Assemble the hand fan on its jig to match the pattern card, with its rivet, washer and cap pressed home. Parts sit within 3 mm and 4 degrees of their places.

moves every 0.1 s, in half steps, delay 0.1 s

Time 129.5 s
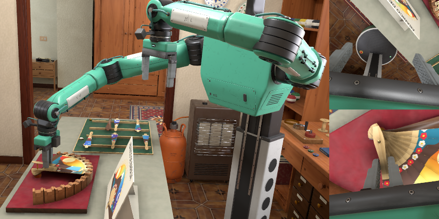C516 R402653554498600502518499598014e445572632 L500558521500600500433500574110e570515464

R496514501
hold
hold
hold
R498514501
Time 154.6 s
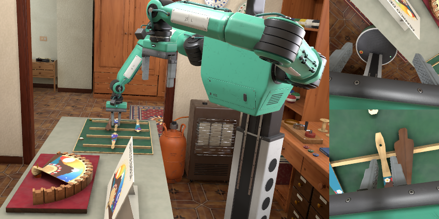C516 R446662713500600501400500491022e491529724 L500558521500600500433500574110e570515464

R498530521
R498530509
R497520503
R496508501500500500477
hold
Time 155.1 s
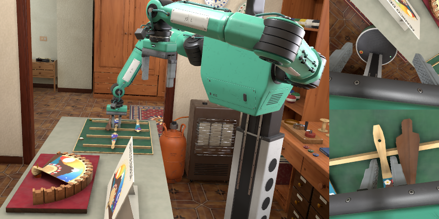C516 R446667716500600501400500491016e488532723 L500558521500600500433500574110e570515464

hold
hold
R497502503
R497490503
R498472501
R498442499e552462523
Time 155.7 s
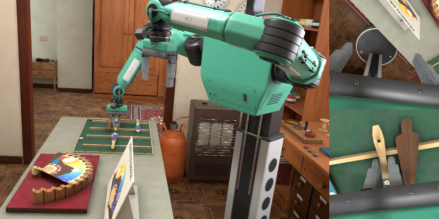C516 R446665716500600501400500491014e491530724 L500558521500600500433500574110e570515464

R496418493500502500500
R490418474499510498500
R483434447499522498500
R474462414499534498500e501486498
R466486389500544500500e476508490
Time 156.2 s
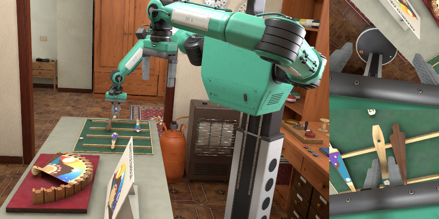C516 R444645708500600501400500503014e498521727 L500558521500600500433500574110e570515464

R462500380500548500500e461524486
R464504381500548500500
R464504381498548501500
R465504383498548501500
R464502381500548500500
